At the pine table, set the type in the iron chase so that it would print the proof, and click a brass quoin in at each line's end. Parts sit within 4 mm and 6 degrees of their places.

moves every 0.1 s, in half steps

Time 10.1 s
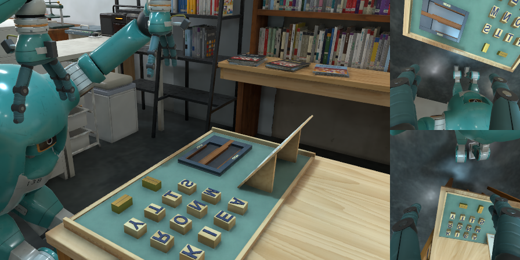C523 R420557421501600500531500595126t500425646i512574647m488574647e390530359 L476550487500600499471499404126t500575645i512426647m488426647e462528551

hold
B500501499
B502505497
B503509494
B505514491
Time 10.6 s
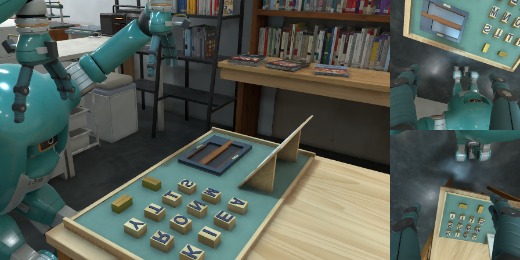C523 R421557422501600500532500595126t500425646i512574647m488574647e390530361 L477550487500600500470500405126t500575645i512426647m488426647e464528551

B507519489
B508523486
B509526484
B511529482
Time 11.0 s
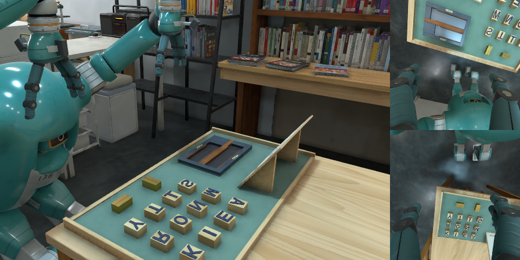C523 R424557427501600500535500594126t500425646i512574647m488574647e391530367 L483550491500600500466500406126t500575645i512426647m488426647e472528555

B512531480
B512533478
B513535478
B513537477
